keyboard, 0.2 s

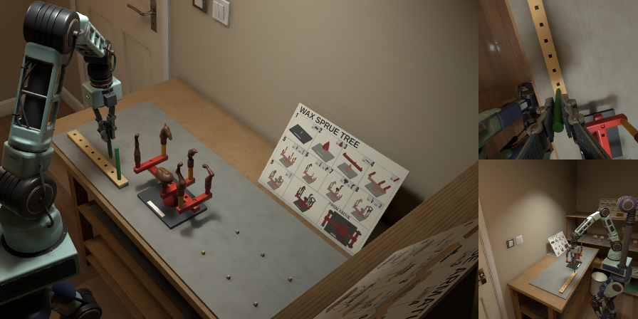R -329 977 1283, 1 100 1, 75 -1 66, 12. Base. Camera 1164, 5 63 77, 100 -8 0

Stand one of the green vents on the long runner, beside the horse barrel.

> r35 x11
